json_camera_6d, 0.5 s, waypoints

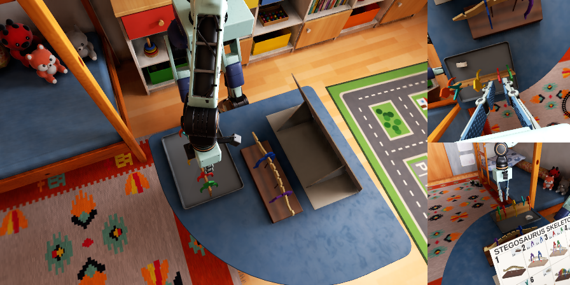R -24 69 796, 0 41 91, 36 85 -38, 22. Base. Camera 949, 0 -41 -91
{"arm": {"position": [-0.024, 0.069, 0.796], "rotation": [0.933, -0.330, 0.144, 0.360, 0.851, -0.383], "gripper": 0.022}, "base": [0.000, 0.000, 0.000]}

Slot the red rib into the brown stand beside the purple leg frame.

{"arm": {"position": [-0.032, 0.099, 0.854], "rotation": [0.939, -0.314, 0.141, 0.344, 0.855, -0.388], "gripper": 0.022}, "base": [0.000, 0.000, 0.000]}
